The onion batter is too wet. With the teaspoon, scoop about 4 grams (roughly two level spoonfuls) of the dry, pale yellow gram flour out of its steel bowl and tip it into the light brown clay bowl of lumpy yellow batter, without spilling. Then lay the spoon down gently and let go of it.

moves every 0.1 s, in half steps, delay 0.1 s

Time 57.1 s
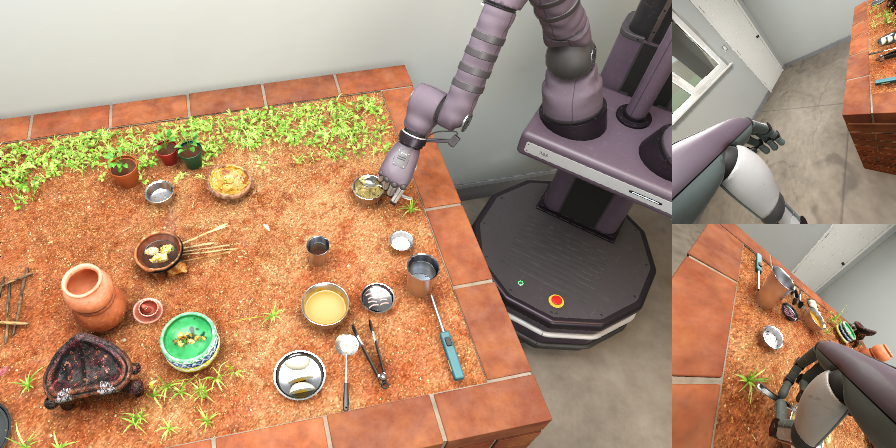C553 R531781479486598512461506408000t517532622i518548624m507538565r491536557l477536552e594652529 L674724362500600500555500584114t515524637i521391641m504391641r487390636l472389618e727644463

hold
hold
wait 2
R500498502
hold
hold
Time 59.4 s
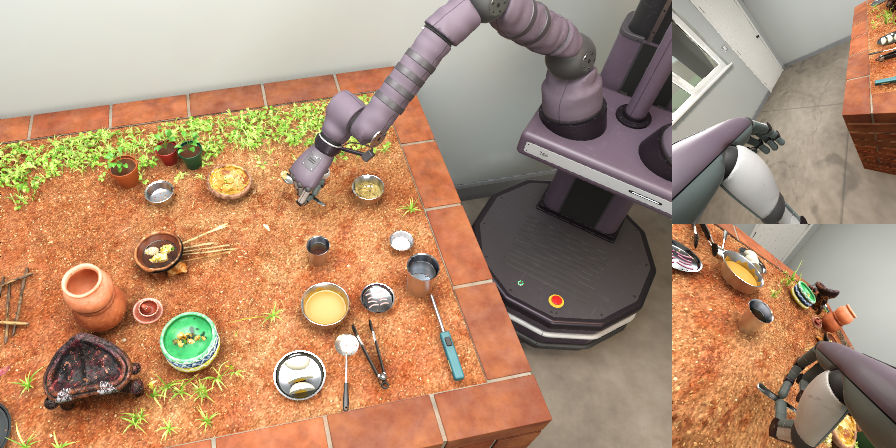C553 R474779475487598514435502424000t517532622i518548624m507538565r491536557l477536552e567679521 L674724362500600500555500584114t515524637i521391641m504391641r487390636l472389618e728644463

R400496496496512501500
R406496497496512501500
R412496499494512500500
R420492497490514500500
R433488498484516496500
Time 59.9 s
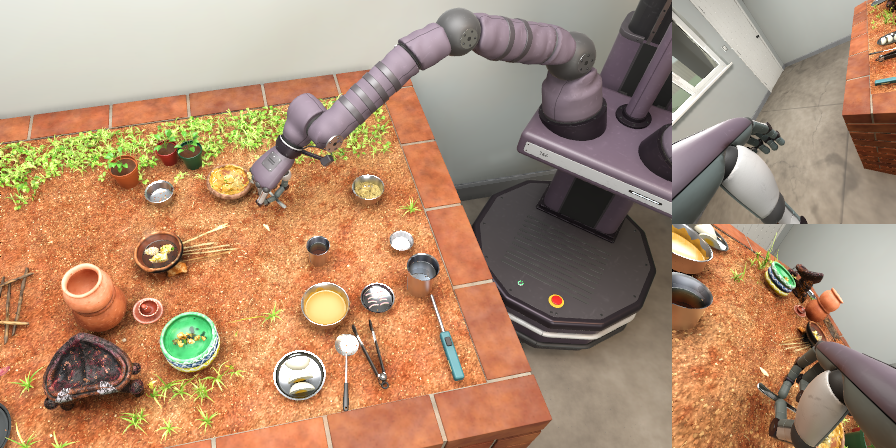C553 R453779474489599512428500431000t517532622i518548624m507538565r491536557l477536552e558699519 L674724362500600500555500584114t515524637i521391641m504391641r487390636l472389618e728644463

R458478504473516491500
R480470514466514487500
R492464516460516486500
R493464513460522486500
R488472505464528489500
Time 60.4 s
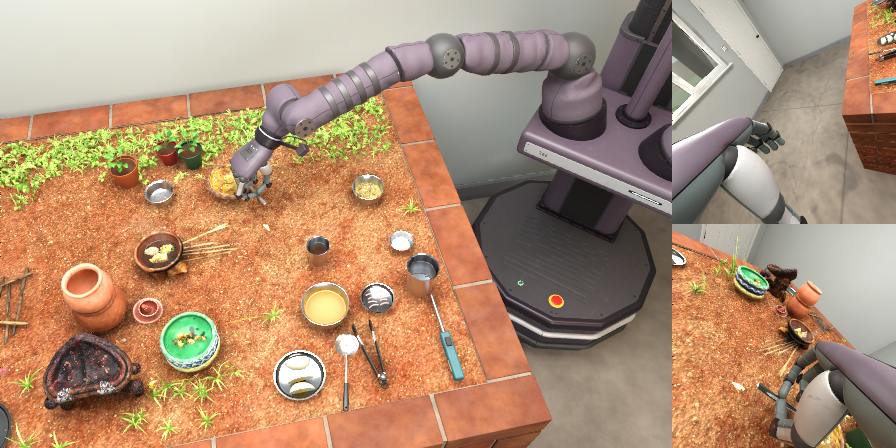C553 R446775474496600495421494440000t517532622i518548624m507538565r491536557l477536552e554708522 L674724362500600500555500584114t515524637i521391641m504391641r487390636l472389618e728644463

R481476501469534490500
R478478499471538493500
R475478500473538493500
R473478501473540493500
R470480503475540494500
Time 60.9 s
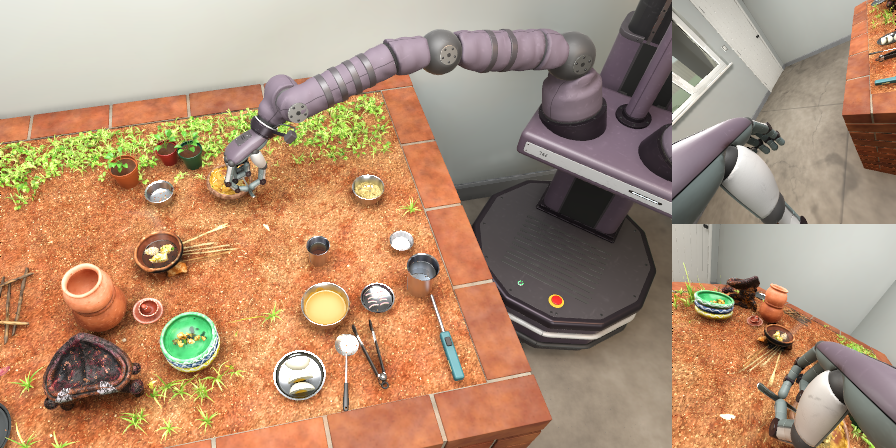C553 R441770473499596471408488464000t517532622i518548624m507538565r491536557l477536552e553708524 L674724362500600500555500584114t515524637i521391641m504391641r487390636l472389618e728644463

R470482505474540496500t501511495
R472480505474540496500
R473478510474540496500
R473480510475540494500
R474480514473538493500
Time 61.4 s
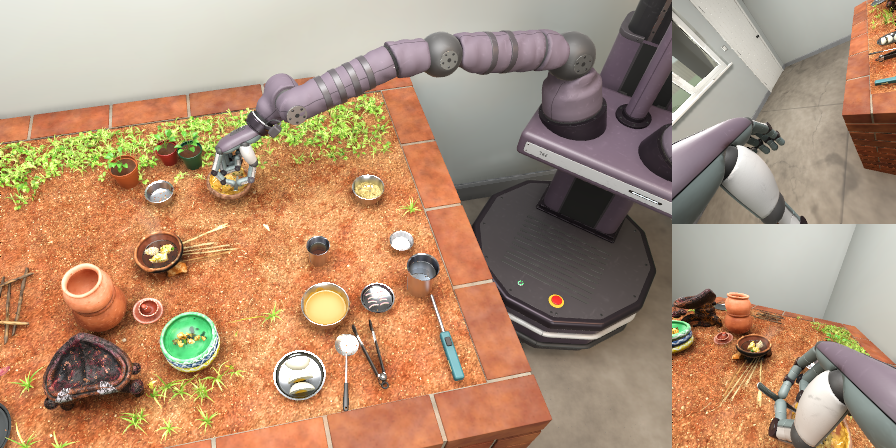C553 R434766474491587452401489499000t517532622i518548624m507538565r491536557l477536552e554709522 L674724362500600500555500584114t515524637i521391641m504391641r487390636l472389618e728644463

R476480515470536495500
R474478520465530493500
R474478522460524494500
R476478529457518498500
R485480529456510503500
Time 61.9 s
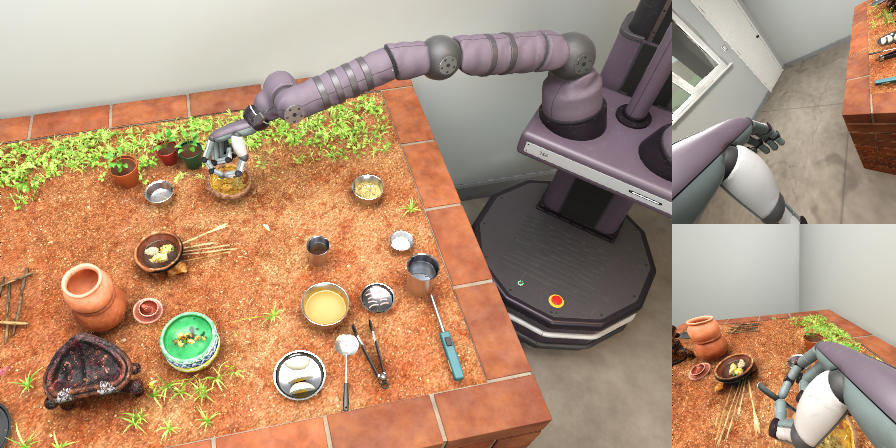C553 R427761476482574435403498524000t517532622i518548624m507538565r491536557l477536552e553712524 L674724362500600500555500584114t515524637i521391641m504391641r487390636l472389618e728644463

R492478533453506507500
R500482535452502511500
R503482536454500511500
R507484537453500513500
R509486537453500513500
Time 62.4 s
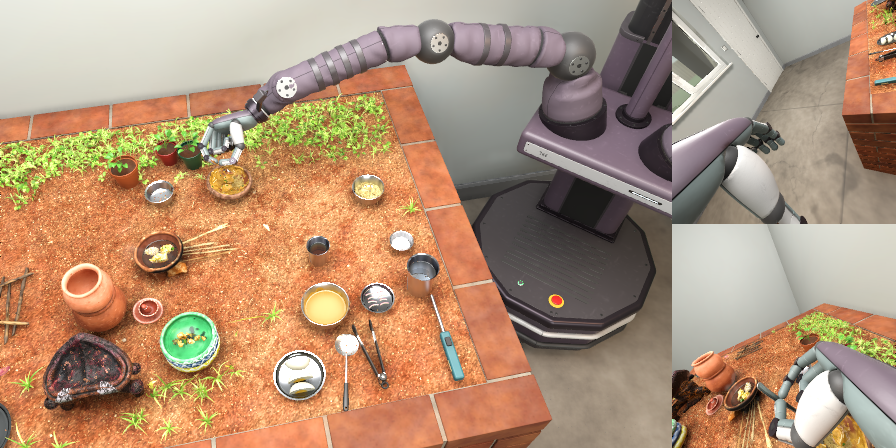C553 R425757482477549416404501527000t517532622i518548624m507538565r491536557l477536552e551710538 L674724362500600500555500584114t515524637i521391641m504391641r487390636l472389618e728644463

R509488539455500514500
R507488531468500511500
hold
hold
R504498499498498500500
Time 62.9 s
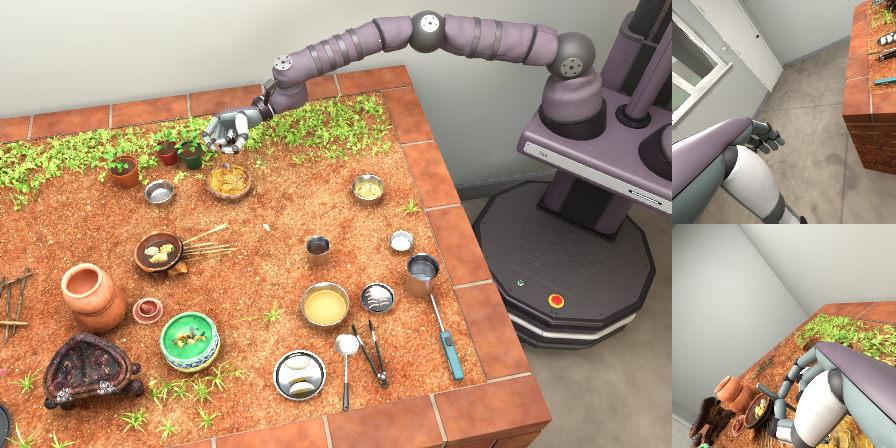C553 R425754488473522406404501528000t517532622i518548624m507538565r491536557l477536552e550718556 L674724362500600500555500584114t515524637i521391641m504391641r487390636l472389618e727644463

hold
hold
hold
hold
R535492492504494499500
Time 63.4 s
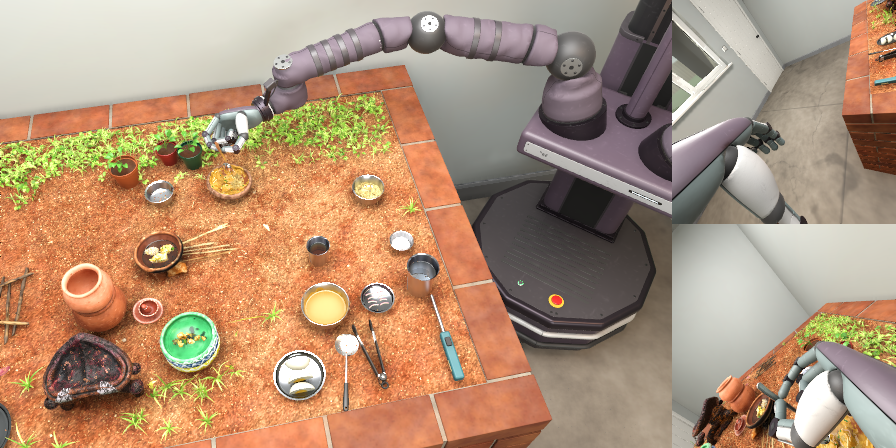C553 R426754488474522406404501527000t517532622i518548624m507538565r491536557l477536552e550719556 L674724362500600500555500583114t515524637i521391641m504391641r487390636l472389618e727644463

R567488486509486498500
R595484482513480497500
R604486480515478498500
R609488478517478498500
R615490477517476498500
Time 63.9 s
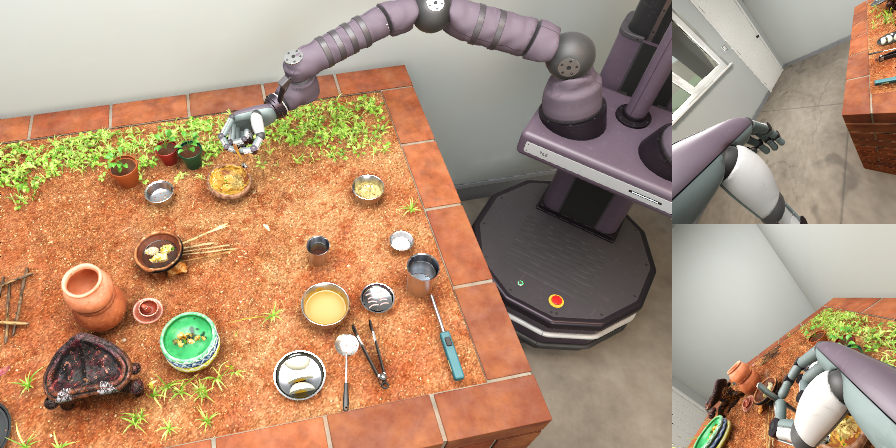C553 R439753485483528405402501518000t517532622i518548624m507538565r491536557l477536552e554709566 L674724362500600500555500584114t515524637i521391641m504391641r487390636l472389618e727644463

R619492478517474498500
R625494478516472500500
R628498476516472500500
R630500475518472500500
R630502475518472500500
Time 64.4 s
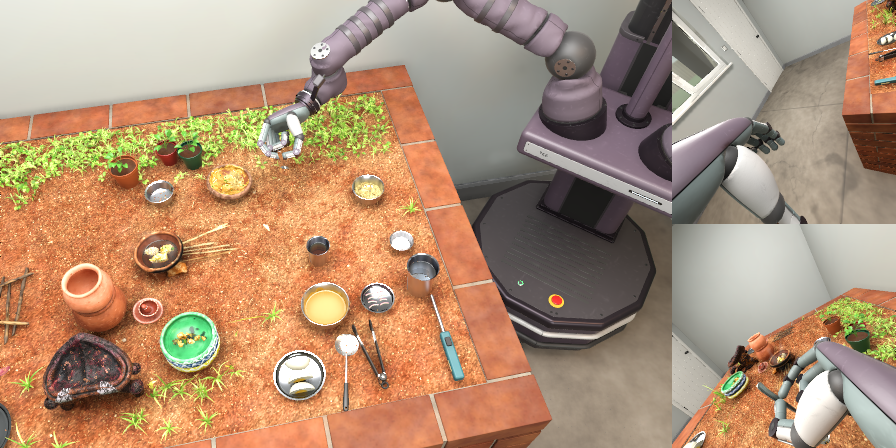C553 R468753480502541409400501499000t517532622i518548624m507538565r491536557l477536552e563692577 L674724362500600500555500584114t515524637i521391641m504391641r487390636l472389618e727644463

R629504477518474500500
R627506480516474502500
R625508480516474502500
R618512480516476502500t502511495
R612512482514478503500
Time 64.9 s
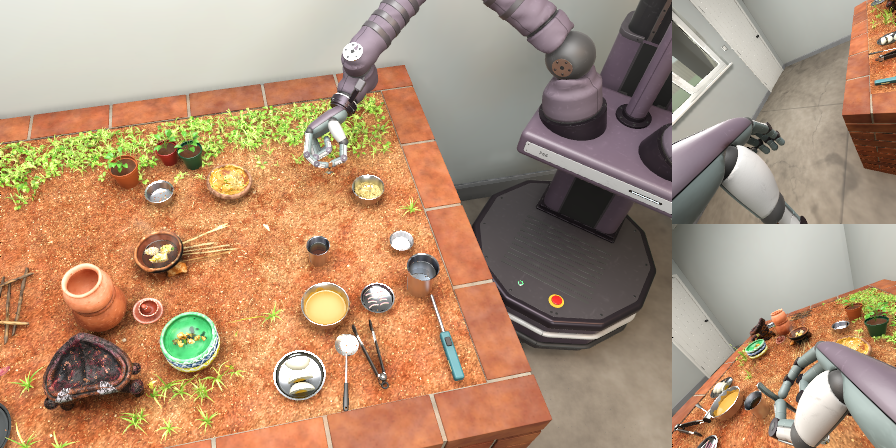C553 R496755475518552417402501480000t517532622i518548624m507538565r491536557l477536552e571681580 L674724362500600500555500584114t515524637i521391641m504391641r487390636l472389618e727644463

R602514486514480503500
R598514487512480503500
R592516486512480503500
R583516488510482502500
R557510494
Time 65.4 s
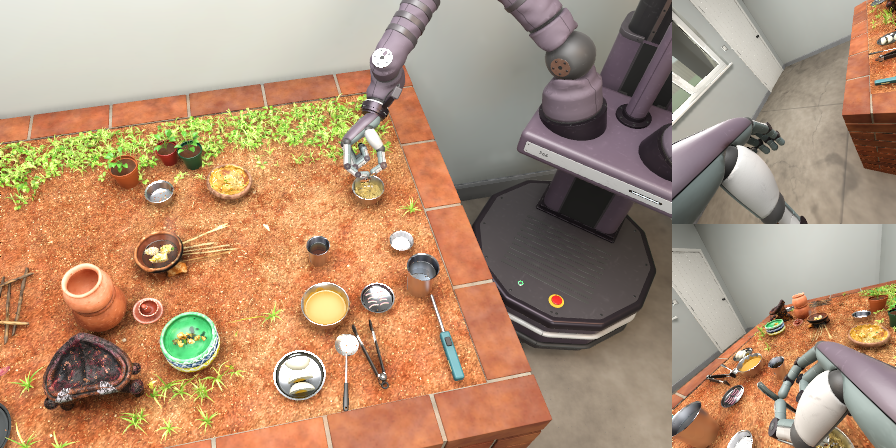C553 R518759472528560425406501466000t517532622i518548624m507538565r491536557l477536552e576675580 L674724362500600500555500584114t515524637i521391641m504391641r487390636l472389618e727644463

R530504497504494501500
hold
hold
hold
R501510502498498501500
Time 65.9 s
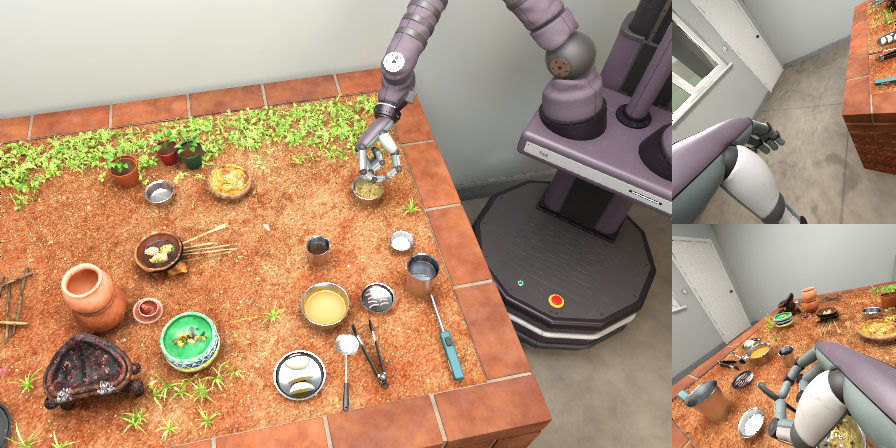C553 R524760472530562428407502463000t517532622i518548624m507538565r491536557l477536552e576674580 L674724362500600500555500584114t515524637i521391641m504391641r487390636l472389618e727644463

R499524504495498503500
R499534506493498502500
R499534504
R502530500
R504526499
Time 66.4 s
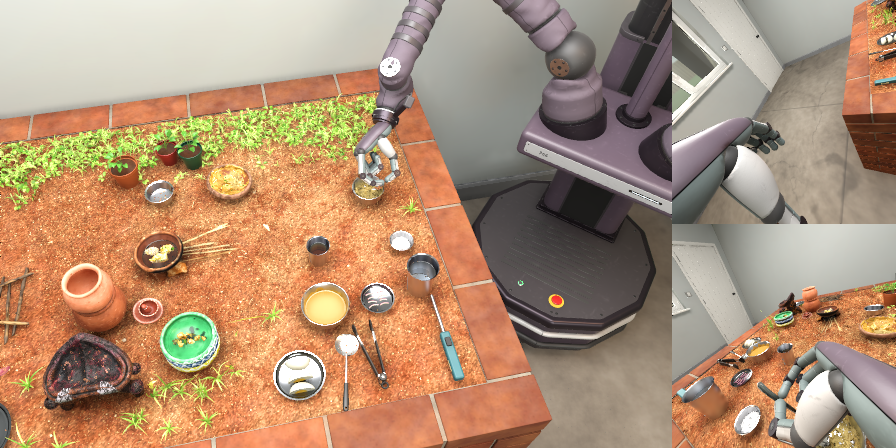C553 R523765472530561426408499461000t517532622i518548624m507538565r491536557l477536552e573681584 L674724362500600500555500584114t515524637i521391641m504391641r487390636l472389618e727644463

R505520497503502503500
R504516499509504504500
R505512495515508506500
R503510495519510507500
R503508495521512507500
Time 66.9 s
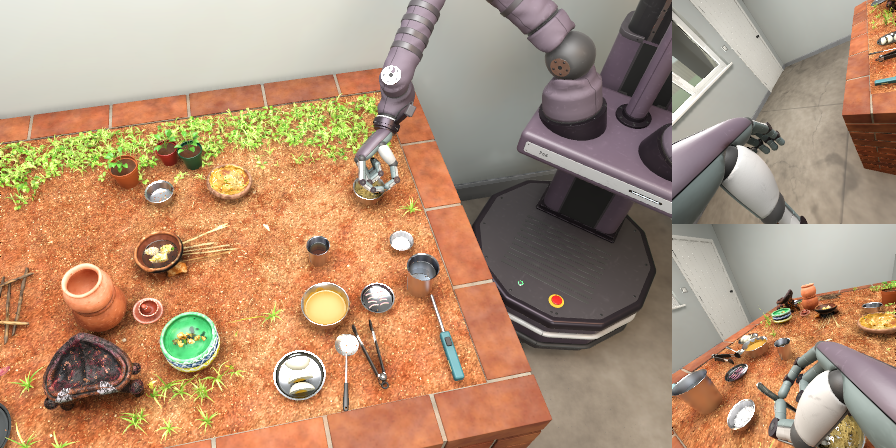C553 R523771471527565429407499464000t517532622i518548624m507538565r491536557l477536552e572680581 L674724362500600500555500584114t515524637i521391641m504391641r487390636l472389618e727644463

R501508496521514507500
R501508496521514507500
R499508496521514505500
R497508497521514505500
R494508499521514505500
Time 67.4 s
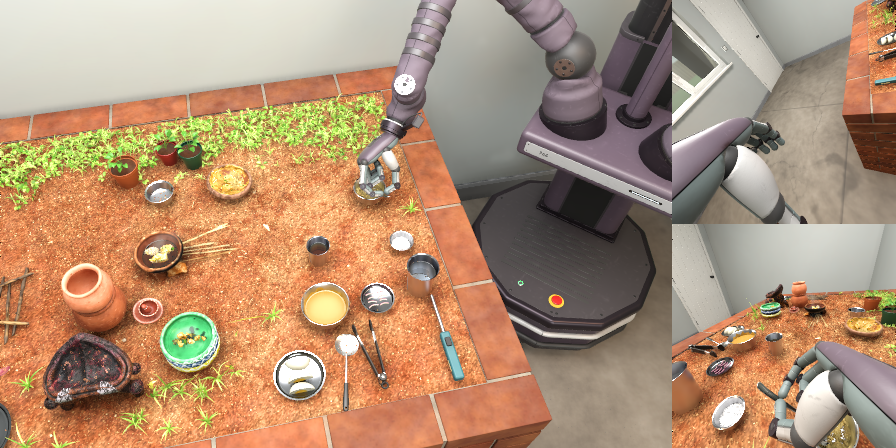C553 R523774471517577438404500473000t517532622i518548624m507538565r491536557l477536552e574669567 L674724362500600500555500584114t515524637i521391641m504391641r487390636l472389618e727644463

R494508500519516505500
R494508500519518505500
R494508500517518504500
R494508500518518502500
R491508502518518502500
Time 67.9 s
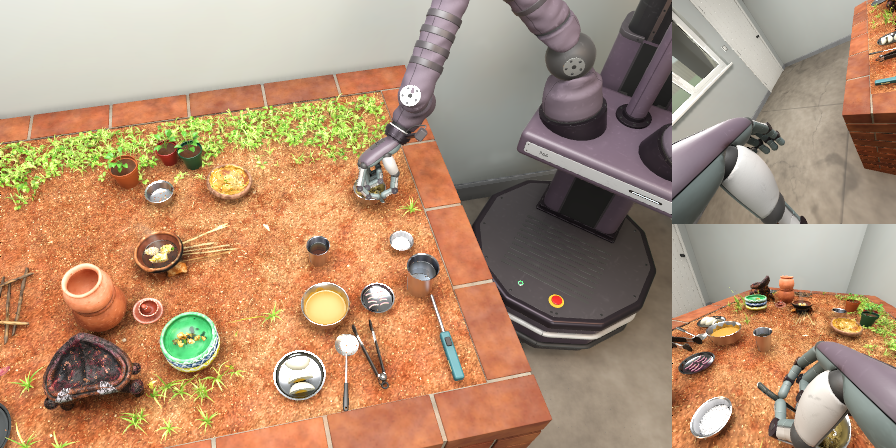C553 R520777471507585448401499485000t517532622i518548624m507538565r491536557l477536552e577663553 L674724362500600500555500584114t515524637i521391641m504391641r487390636l472389618e727644463

R492508500520518501500
R492510500520516501500
R494508499522514501500
R497506495523510499500
R500504494525506500500
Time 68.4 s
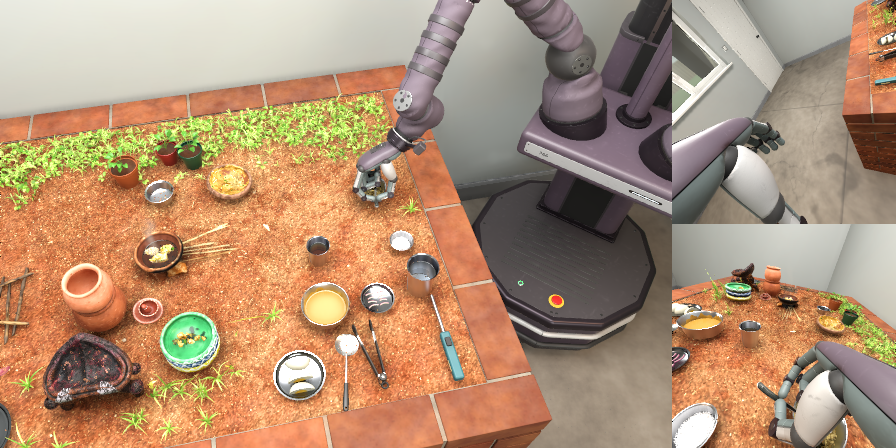C553 R518779471500592461400499498000t517532622i518548624m507538565r491536557l477536552e578662544 L674724362500600500555500584114t515524637i521391641m504391641r487390636l472389618e727644463

R504502493525500500500
R506502493525494500500
R510504494525492500500
R510504494523490499500
R510502492522490501500
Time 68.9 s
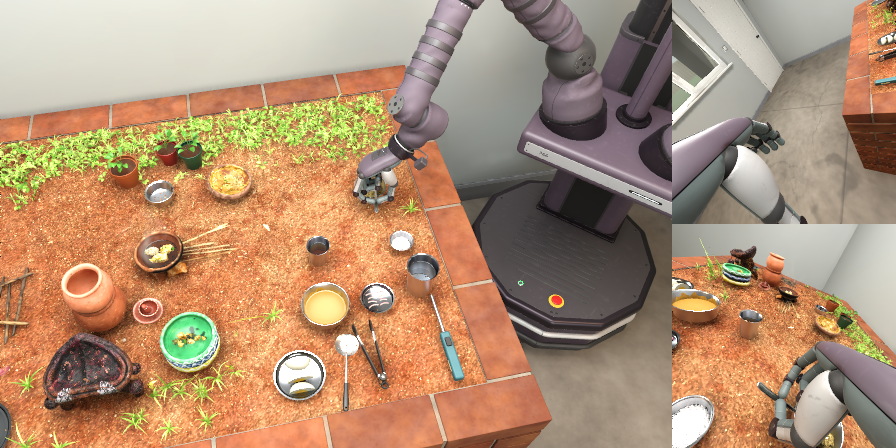C553 R518780470501598478400500496000t517532622i518548624m507538565r491536557l477536552e577663540 L674724362500600500555500584114t515524637i521391641m504391641r487390636l472389618e727644463

R510500494522490501500
R512500493522488501500
R512500495522488501500
R514500495522486503500
R514498495520486503500
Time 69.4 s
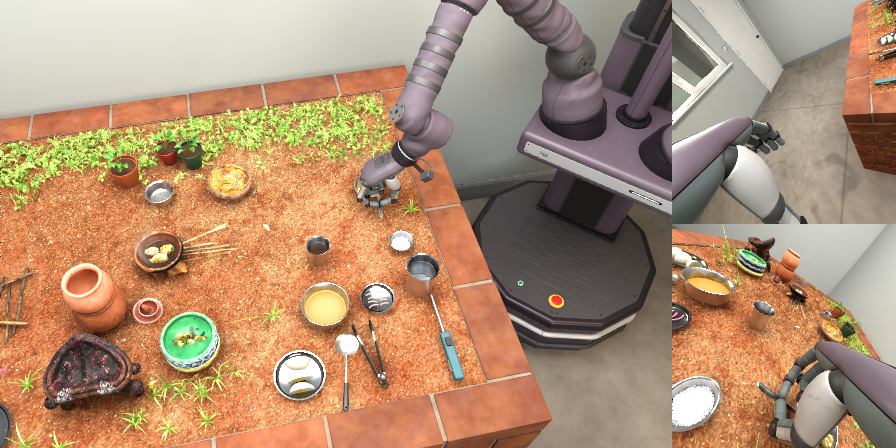C553 R520781470501600495401500488000t517532622i518548624m507538565r491536557l477536552e576664537 L674724362500600500555500584114t515524637i521391641m504391641r487390636l472389618e727644463

R514498495520484503500
R513498497520484503500
R513496497519484505500
R515496498517484504500
R515494498517482504500
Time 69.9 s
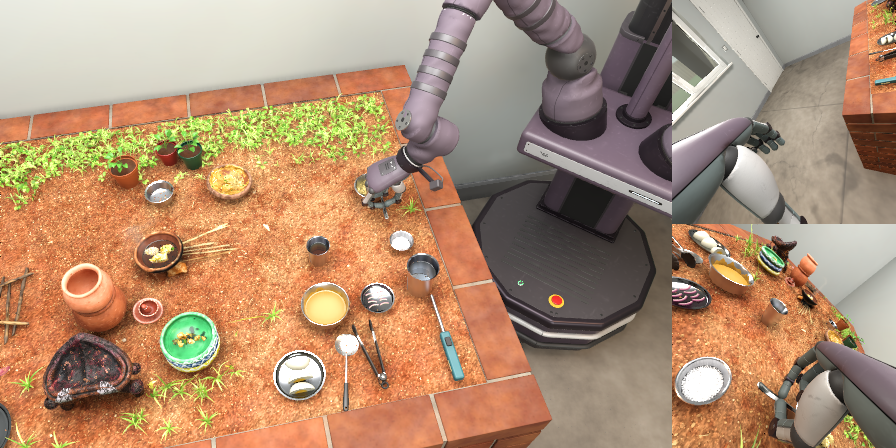C553 R523781470497599510403500476000t517532622i518548624m507538565r491536557l477536552e576665534 L674724362500600500555500584114t515524637i521391641m504391641r487390636l472389618e727644463

R515494500516482504500
hold
R506496501506494501500
R501498502
hold
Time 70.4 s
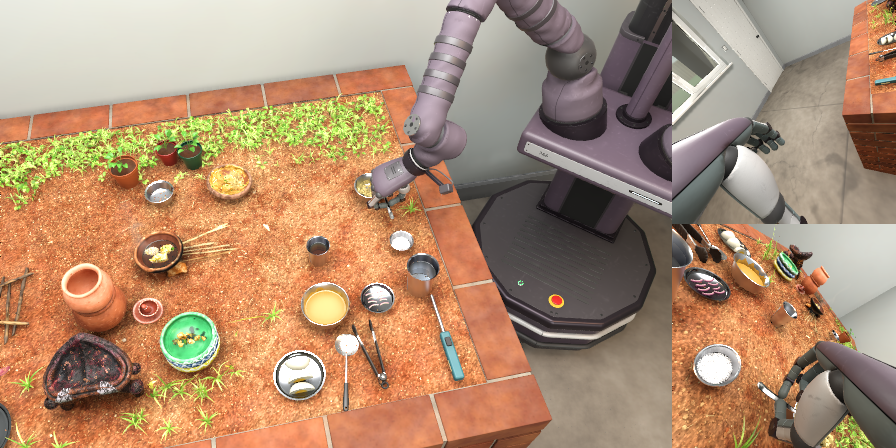C553 R525780470494598519406501467000t517532622i518548624m507538565r491536557l477536552e576664533 L674724362500600500555500584114t515524637i521391641m504391641r487390636l472389618e727644463

hold
hold
hold
Re504496493
Re513490483
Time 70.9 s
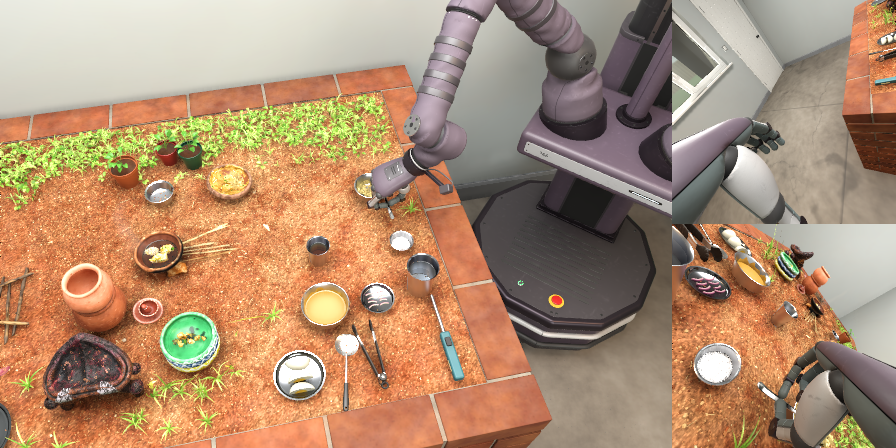C553 R525781470494598519406501467000t517532622i518548624m507538565r491536557l477536552e576664533 L674724362500600500555500584114t515524637i521391641m504391641r487390636l472389618e727644463

R502498500e521484472
Re527484467
Re529484466
Re529486466
Rt503511495e527486466
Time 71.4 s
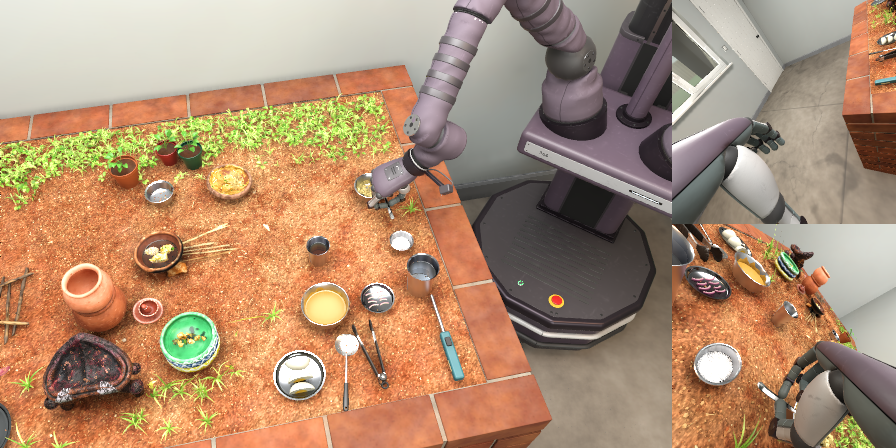C553 R525781470494598519406501467000t517532622i518548624m507538565r491536557l477536552e582661526 L674724362500600500555500584114t515524637i521391641m504391641r487390636l472389618e727644463

Re527488466
Re527490466
Re529492466
Re530492464
Re530492464
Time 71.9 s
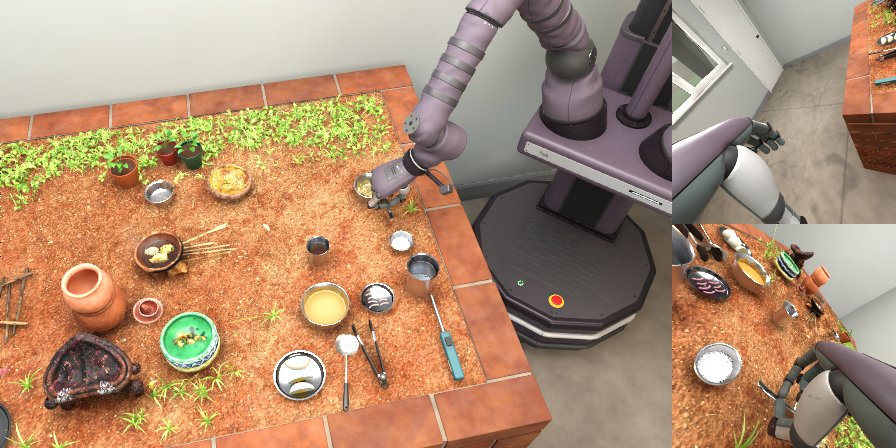C553 R525781470494598519406501467000t518532622i518548624m507538565r491536557l477536552e588658519 L674724362500600500555500584114t515524637i521391641m504391641r487390636l472389618e727644463

R502500500e530494462
R507500504500494500500e527492474
R518498509500478500500e523486498
R530494514500464500500e517480521
R536494519500454502500e512480534
